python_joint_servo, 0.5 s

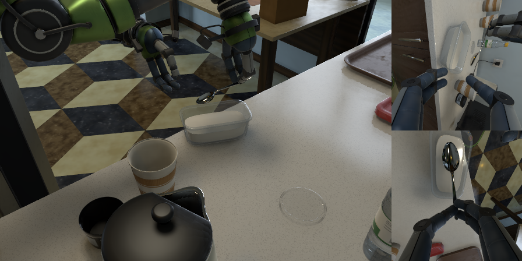R joints -37 19 84 -35 -96 -89, 537 59 141, 7 17 -98, -54 83 11, 0, tips 0 -6 145, 12 4 146, -12 4 146. L joints 10 -30 99 111 -65 60, 381 80 110, 58 -62 -52, 33 -41 85, 34, tips 0 26 145, 12 -25 147, -12 -25 147. Torso joints 836. Camera 544 -625 534, -12 77 -63, 99 14 -2
right.servo_j([-0.643, 0.335, 1.468, -0.606, -1.681, -1.547])
right.gripper.move(0.000)
right.move_thumb(0.000, -0.006, 0.145)
right.move_index(0.012, 0.004, 0.146)
right.move_middle(-0.012, 0.004, 0.146)
left.servo_j([0.177, -0.529, 1.730, 1.937, -1.128, 1.044])
left.gripper.move(0.034)
left.move_thumb(0.000, 0.026, 0.145)
left.move_index(0.012, -0.025, 0.147)
left.move_middle(-0.012, -0.025, 0.147)
torso.move(0.836)

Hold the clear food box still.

right.servo_j([-0.640, 0.322, 1.477, -0.608, -1.692, -1.516])
right.move_thumb(0.000, 0.005, 0.139)
right.move_index(0.012, -0.006, 0.141)
right.move_middle(-0.012, -0.005, 0.142)
left.servo_j([0.195, -0.534, 1.715, 1.942, -1.134, 1.057])
